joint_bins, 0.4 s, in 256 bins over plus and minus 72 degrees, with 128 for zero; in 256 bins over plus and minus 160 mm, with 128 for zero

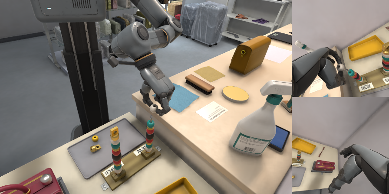R joints 77 64 -36 101 -109 98 -134, 549 -130 551, 0 0 -100, 100 0 0, 96, tips 17 -13 122, 29 106 123, 6 107 125, -18 107 121. L joints 25 46 -38 113 14 -93 82, 579 243 232, 3 0 -100, -81 -58 -2, 9, tips 17 -28 107, 25 -63 109, 6 -45 63, -13 -42 57. Torso joints 793. Base. Camera 977 97 606, -76 22 -61, 24 97 4

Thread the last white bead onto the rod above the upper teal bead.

128 128 128 128 128 128 128 255 128 128 128 128 128 128 128 128 128 128 128 128 128 128 128 127 128 128 128 0 127 128 129 127 129 127 128 128 128 128 127 127 128 128 128 128
